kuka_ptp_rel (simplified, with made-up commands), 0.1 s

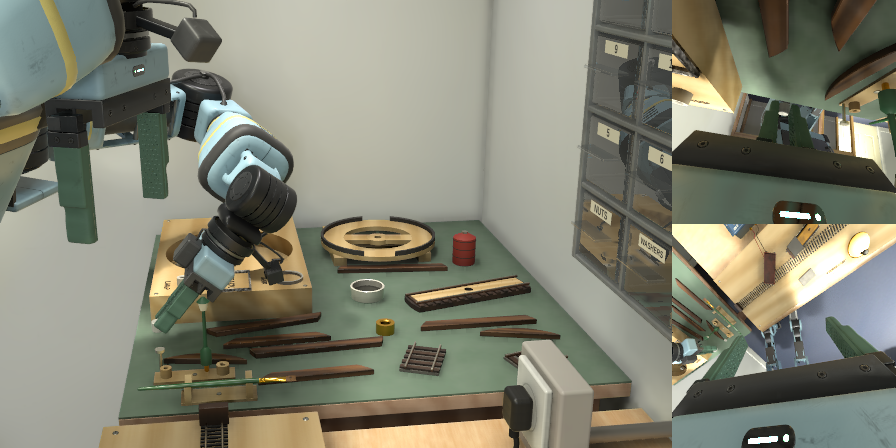R joints 136 25 -67 102 -68 115 -95, 422 -95 1118, 0 0 -100, 0 -100 0, 110. L joints 116 72 -103 128 117 -87 -106, 266 274 839, -59 -24 -77, 38 -92 0, 15. Torso joints 360. Base. Camera 756 -687 1316, -24 92 -31, 97 25 0

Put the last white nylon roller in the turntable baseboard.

L: PTP_REL {A1 1.98, A2 2.08, A3 1.59, A4 2.55, A5 -1.50, A6 -1.14, A7 1.55}
L: GRIP(11.2)
